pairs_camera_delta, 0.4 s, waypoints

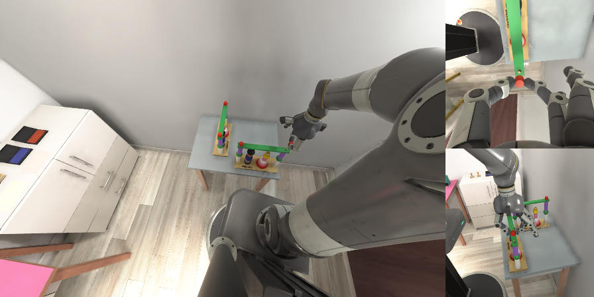R 319 -28 685, 0 48 88, 26 -85 46, 16, tips 0 -21 175, 30 95 176, 0 18 178, -30 95 176. Camera 872, 0 -48 -88

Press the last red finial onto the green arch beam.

position x=+0 y=+11 z=+18 rotation rx=+0.5 ry=+0.0 rz=+0.0 grip=-15 thumb thumb_x=+0 thumb_y=+8 thumb_z=-3 index index_x=+0 index_y=+0 index_z=+0 middle middle_x=+0 middle_y=-13 middle_z=-5 ring ring_x=+0 ring_y=+0 ring_z=+0
